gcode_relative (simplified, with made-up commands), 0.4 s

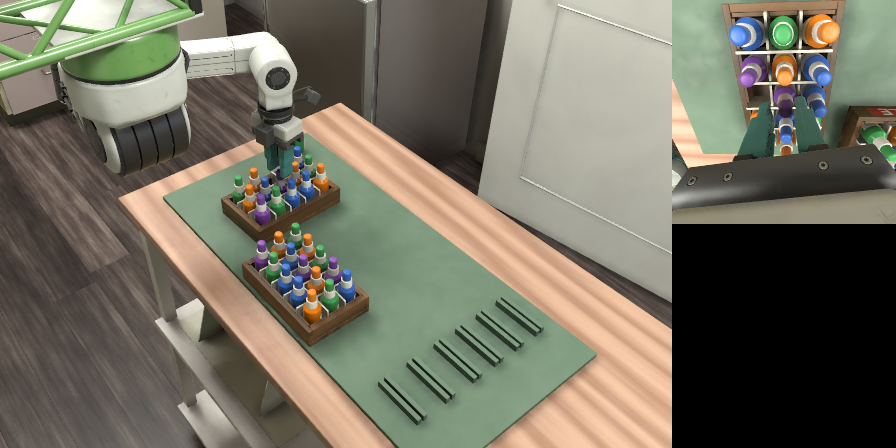R 677 209 121, 0 0 -100, 20 -98 0, 26. Base. Camera 62 -747 992, 46 58 -67, 78 -62 0

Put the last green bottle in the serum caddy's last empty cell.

G91 G1 X47.3 Y47.0 Z23.0 A0.1 B0.0 C14.9 S26.4
